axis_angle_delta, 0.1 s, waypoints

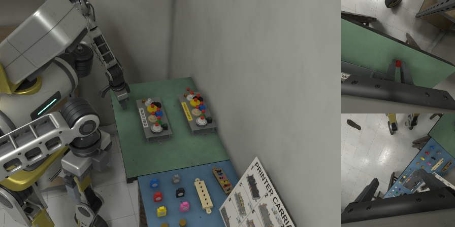R 379 -140 436, 0 0 -100, 0 100 0, 110. L 41 471 15, 9 13 -99, -79 61 0, 14. Base. Camera 733 -484 1129, -30 64 -70, 88 47 5

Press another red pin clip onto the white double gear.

right position: -0.1 -0.1 0.0
left position: 0.1 0.1 1.5; rotation: -0.90 0.14 -0.40 0.3; gripper: 0.0
base: 0.0 0.0 0.0
